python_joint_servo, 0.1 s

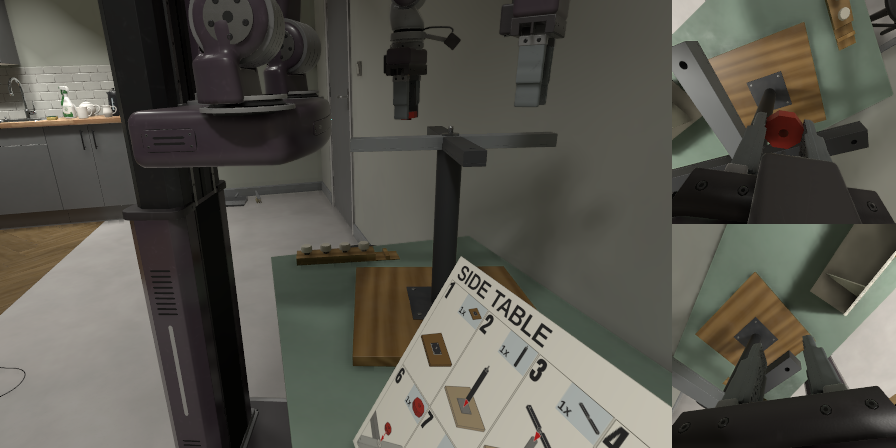R joints -2 13 21 95 0 51 -148, 445 -174 454, -1 0 -100, -50 -87 0, 43. L joints -14 -6 27 126 0 32 166, 304 127 420, 0 0 -100, 47 88 0, 40. Torso joints 757. Base. Camera 231 -772 478, -9 94 -32, 100 8 -4
right.servo_j([-0.037, 0.233, 0.375, 1.658, 0.006, 0.884, -2.589])
right.gripper.move(0.043)
left.servo_j([-0.249, -0.097, 0.476, 2.195, -0.001, 0.566, 2.898])
left.gripper.move(0.040)
torso.move(0.757)
base.move(0.000, 0.000, 0.000)

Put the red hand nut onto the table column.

left.servo_j([-0.265, -0.093, 0.466, 2.180, 0.001, 0.579, 2.896])
left.gripper.move(0.035)
